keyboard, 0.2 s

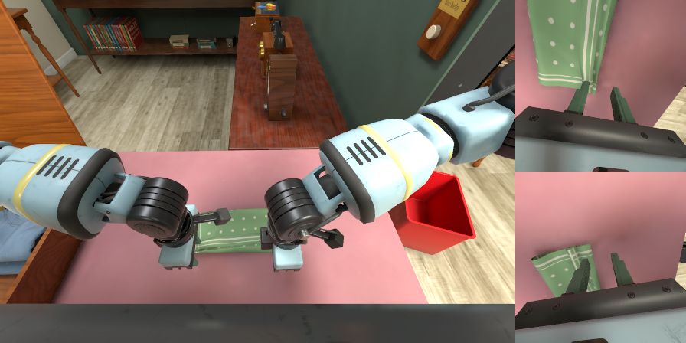R 51 489 146, -1 100 -1, 4 -1 -100, 38. L -145 491 152, 1 100 0, 4 0 -100, 38. Base. Head 0 52. Camera 536, 0 79 62, 100 0 0

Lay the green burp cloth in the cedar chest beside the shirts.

R> a9 r1 w19 x38 L> d8 r1 w15 x38
